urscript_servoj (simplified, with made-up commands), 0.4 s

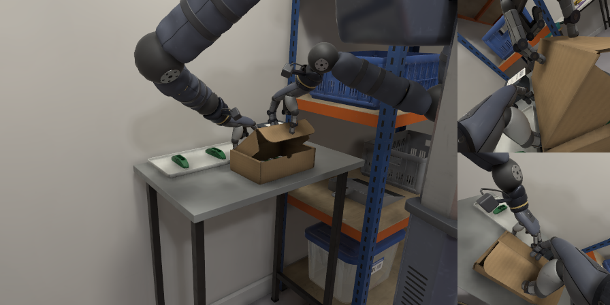R joints 10 4 -58 111 -15 -86 42, 378 73 142, 2 0 -100, 96 27 2, 52, tips 15 13 125, 24 79 126, 6 80 125, -10 40 66, -21 39 60. L joints 35 43 -68 81 107 -33 -72, 484 132 50, 7 -23 -97, -31 92 -24, 70, tips 15 -4 124, 24 -89 125, 6 -89 125, -10 -40 66, -21 -39 60. Torso joints 854. Base. Camera -463 558 395, 88 -34 -33, -36 -93 0
right: servoj([0.1767, 0.0616, -1.0175, 1.9428, -0.2703, -1.4931, 0.7361])
right: rq_move(118)
right: set_thumb([0.015, 0.013, 0.125])
right: set_index([0.024, 0.079, 0.126])
right: set_middle([0.006, 0.080, 0.125])
right: set_ring([-0.010, 0.040, 0.066])
right: set_little([-0.021, 0.039, 0.060])
left: servoj([0.6040, 0.7462, -1.1875, 1.4058, 1.8751, -0.5710, -1.2567])
left: rq_move(69)
left: set_thumb([0.015, -0.004, 0.124])
left: set_index([0.024, -0.089, 0.125])
left: set_middle([0.006, -0.089, 0.125])
left: set_ring([-0.010, -0.040, 0.066])
left: set_little([-0.021, -0.039, 0.060])
set_torso([0.854])
set_base([0.000, 0.000, 0.0000])

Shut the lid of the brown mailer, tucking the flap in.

right: servoj([0.1401, 0.1240, -1.0727, 1.8961, -0.4067, -1.2958, 0.8476])
right: rq_move(121)
right: set_thumb([0.016, 0.014, 0.124])
left: servoj([0.6032, 0.7442, -1.1848, 1.4005, 1.8796, -0.5745, -1.2623])
left: set_index([0.024, -0.090, 0.126])
left: set_middle([0.007, -0.089, 0.125])
left: set_little([-0.021, -0.039, 0.059])
set_base([0.000, 0.000, 0.0002])
